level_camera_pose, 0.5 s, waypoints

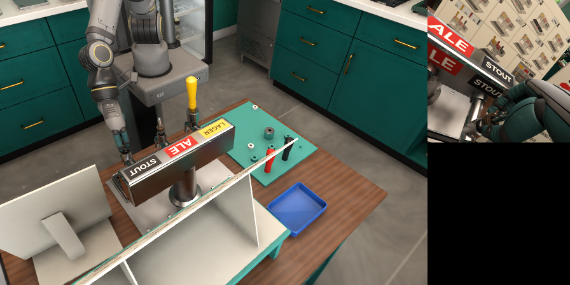R -221 532 527, 0 100 0, 33 0 -95, 14, tips 13 24 105, 21 51 106, 5 51 106. Base. Camera 747, 1 71 71, 100 -2 0
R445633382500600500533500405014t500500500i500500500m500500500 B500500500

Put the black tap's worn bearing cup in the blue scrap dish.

R447618382500600500534500406000t501510497i499496499m500495498
